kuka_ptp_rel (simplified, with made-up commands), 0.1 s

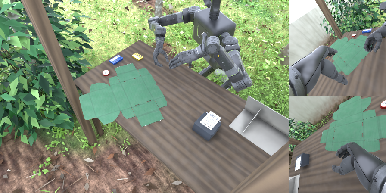R joints 83 23 -65 106 70 -62 110, 480 118 963, -27 85 -45, 89 4 -46, 36, tips 15 21 125, 21 72 125, 4 72 125, -13 73 121, -28 75 109. L joints 90 67 -36 105 93 -88 18, 478 312 1099, 10 -20 -98, -92 36 -16, 96, tips 15 12 123, 21 -106 124, 4 -106 125, -13 -107 122, -28 -104 102. Torso joints 187. Base. Camera 1000 1062 1898, -23 -59 -77, -93 38 -1

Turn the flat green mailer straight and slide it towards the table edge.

R: PTP_REL {A1 1.26, A2 0.15, A3 -0.64, A4 -3.22, A5 0.99, A6 -1.45, A7 -5.22}
R: GRIP(43.5)
R: SET_thumb({thumb_x 0.0, thumb_y -1.6, thumb_z 0.0})
R: SET_index({index_x 0.0, index_y 1.7, index_z 0.0})
R: SET_middle({middle_x 0.0, middle_y 1.7, middle_z 0.0})
R: SET_ring({ring_x 0.0, ring_y 1.6, ring_z 0.0})
R: SET_little({little_x 0.0, little_y 2.1, little_z 0.1})
L: PTP_REL {A1 -0.96, A2 -1.56, A3 -1.41, A4 -2.38, A5 -2.67, A6 0.76, A7 -0.69}
